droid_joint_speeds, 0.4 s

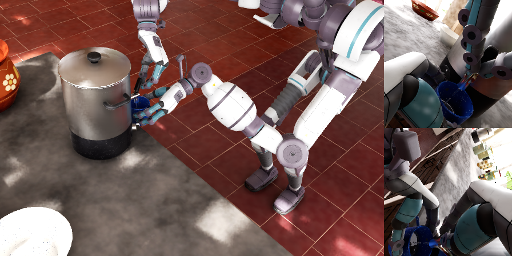R joints 117 66 -73 113 -83 54 128, 741 -233 172, 49 -3 -87, 6 100 0, 1, tips 21 46 152, 30 62 154, 5 73 156. L joints 70 1 -58 106 -27 -83 128, 759 -238 62, 65 -62 -44, -69 -72 0, 70, tips 21 -13 153, 29 -103 155, 6 -104 155. Torso joints 291. Camera 1470 685 1021, -55 -51 -67, -73 68 7

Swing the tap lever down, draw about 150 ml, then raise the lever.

[0.00, 0.00, 0.00, 0.00, 0.00, 0.00, 0.00, 1.00, 0.001, 0.014, -0.003, 0.000, -0.007, -0.003, 0.002, -0.003, -0.001, 0.00, 0.00, 0.00, 0.00, 0.00, 0.00, 0.00, 0.53, 0.000, 0.000, 0.000, 0.000, 0.000, 0.000, 0.000, 0.000, 0.000, 0.000]
